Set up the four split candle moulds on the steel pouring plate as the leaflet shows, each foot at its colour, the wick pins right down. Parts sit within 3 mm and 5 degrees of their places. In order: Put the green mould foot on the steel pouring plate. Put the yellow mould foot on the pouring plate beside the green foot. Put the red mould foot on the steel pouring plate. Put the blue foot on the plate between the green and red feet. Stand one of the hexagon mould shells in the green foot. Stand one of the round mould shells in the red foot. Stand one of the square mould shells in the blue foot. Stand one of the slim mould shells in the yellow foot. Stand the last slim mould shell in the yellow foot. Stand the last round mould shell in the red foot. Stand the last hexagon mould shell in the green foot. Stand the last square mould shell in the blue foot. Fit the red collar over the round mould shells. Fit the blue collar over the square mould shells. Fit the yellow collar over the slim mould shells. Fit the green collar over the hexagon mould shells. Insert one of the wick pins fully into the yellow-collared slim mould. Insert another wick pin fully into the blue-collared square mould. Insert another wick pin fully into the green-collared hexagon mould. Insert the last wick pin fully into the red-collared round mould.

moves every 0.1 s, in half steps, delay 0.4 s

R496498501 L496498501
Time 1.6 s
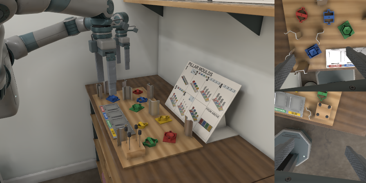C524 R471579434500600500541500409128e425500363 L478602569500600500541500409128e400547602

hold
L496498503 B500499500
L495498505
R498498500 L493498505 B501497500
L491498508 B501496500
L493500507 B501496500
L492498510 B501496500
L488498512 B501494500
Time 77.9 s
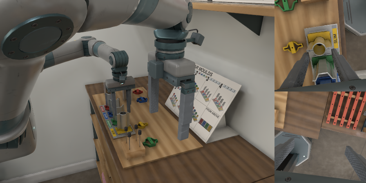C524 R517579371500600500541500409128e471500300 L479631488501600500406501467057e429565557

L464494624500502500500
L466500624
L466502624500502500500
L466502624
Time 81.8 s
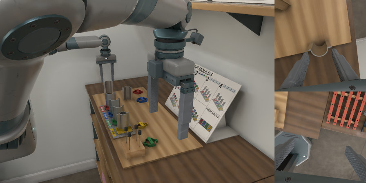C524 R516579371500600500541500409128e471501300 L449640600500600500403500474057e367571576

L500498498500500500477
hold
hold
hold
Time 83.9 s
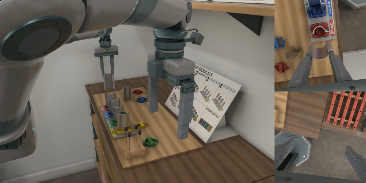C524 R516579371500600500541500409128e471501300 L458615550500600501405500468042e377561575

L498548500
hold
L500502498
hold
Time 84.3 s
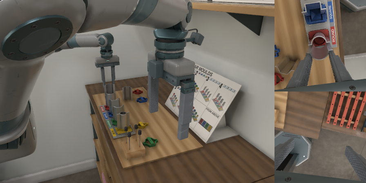C524 R516579371500600500541500409128e471500300 L458631549500600500406500467042e377567576

hold
L501504494
L502510487
L500516488
L499520492500498500500
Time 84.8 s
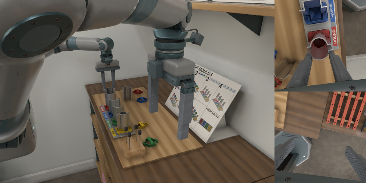C524 R516579371500600500541500409128e471500300 L458633549500600500406500467042e377568576

L500520498
L500518500
L500512498
L498506498
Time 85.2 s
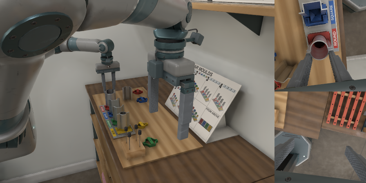C524 R516579371500600500541500409128e471500300 L458636547500600500406500467042e378569576

hold
hold
L498500498500500500533
hold
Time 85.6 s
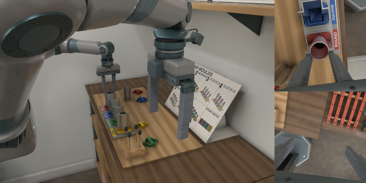C524 R516579371500600500541500409128e471500300 L458638547500600500406500467042e378570576

hold
hold
L498484500
L499458504500502500500
L509444517500506500500
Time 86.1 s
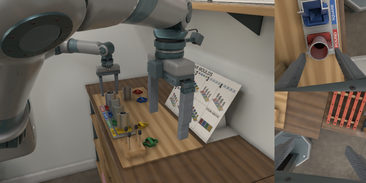C524 R516579371500600500541500409128e471500300 L458638547500600500406500467075e378570576

L528448531500514500500
L552468552500524500500
L571488568500534500500e557494492
L584502580500538500500e567494488
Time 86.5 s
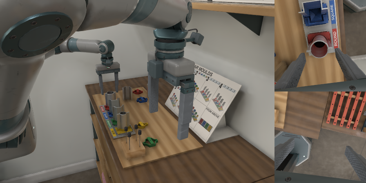C524 R516579371500600500541500409128e471500300 L459632549500600500405500469075e378568576

L586510584502540500500
L577514576502536500500
L562514562504530497500
L540512542504520497500
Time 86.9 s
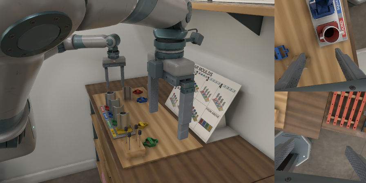C524 R516579371500600500541500409128e471500300 L470629559500600499401499486075e387567575

L520506521
hold
hold
L498500500
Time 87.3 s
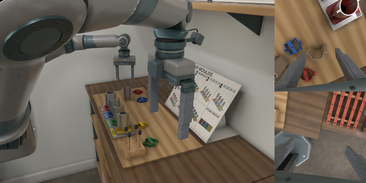C524 R517579371500600500541500409128e471501300 L483632572499600499400499506075e397568572

hold
L498510500
L500528500
L500542498
